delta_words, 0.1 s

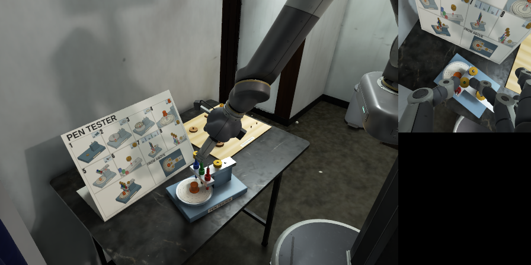R 9 550 696, -44 88 17, 37 0 93, 17, tips 0 -21 176, 30 106 170, 0 19 178, -30 114 166. Base. Camera 745, 0 57 82, 100 1 0

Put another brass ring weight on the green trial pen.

R down 5 tipaway 0 close 15t500503499i500499501m500494498r500500500 B500500500
